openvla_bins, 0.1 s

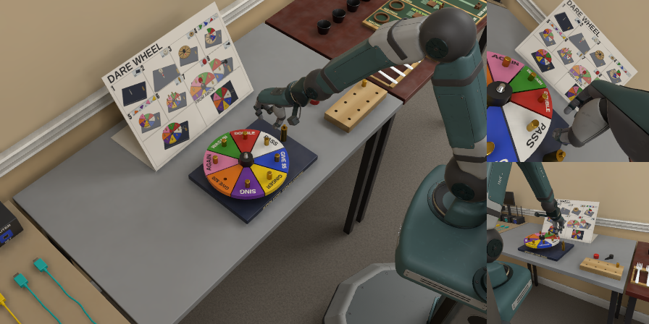R 67 -113 1500, -7 58 81, -79 -53 31, 19, tips 15 23 124, 15 71 126, 7 43 74. Base. Camera 1224, -1 -62 -78

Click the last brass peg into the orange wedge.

146 118 136 128 135 136 51 128 128 128 128 128 128 128 128 128 128 128 128
